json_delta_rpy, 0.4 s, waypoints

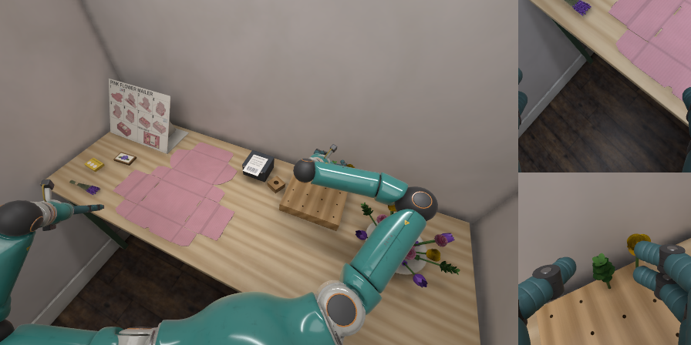R 564 -405 237, 53 -69 -48, -83 -55 -12, 47, tips 0 -33 145, 12 32 146, -12 32 146. L 457 465 301, 60 23 -77, 7 -97 -23, 126, tips 0 75 145, 12 -74 147, -12 -74 147. Base. Camera 0 -37 898, 64 -9 -76, -16 -99 -2

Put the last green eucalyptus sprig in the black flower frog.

{"right": {"position": {"x": 19.2, "y": -12.7, "z": -38.9}, "rotation": {"roll": -3.4, "pitch": 6.3, "yaw": 6.2}, "grip": 0.38, "thumb": {"thumb_x": 0.0, "thumb_y": 0.6, "thumb_z": 0.0}, "index": {"index_x": 0.0, "index_y": -0.3, "index_z": -0.1}, "middle": {"middle_x": 0.0, "middle_y": 0.1, "middle_z": -0.1}}, "left": {"position": {"x": 0.1, "y": -0.1, "z": 0.3}}}
